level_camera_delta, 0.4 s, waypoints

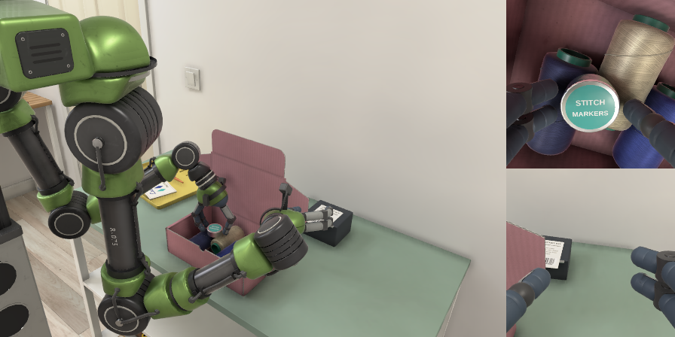R 144 501 774, 63 24 74, 77 -24 -58, 64, tips 0 -41 145, 12 40 147, -12 40 147. L -99 677 959, 3 100 4, 92 -1 -39, 52, tips 0 35 145, 12 -34 146, -12 -34 146. Base. Camera 1553, 1 45 89, 100 -2 0

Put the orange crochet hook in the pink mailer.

R500500500500500500501t500500500i500501500m500501500 L452461538501479501484t500490500i500509500m500509500 B500500500
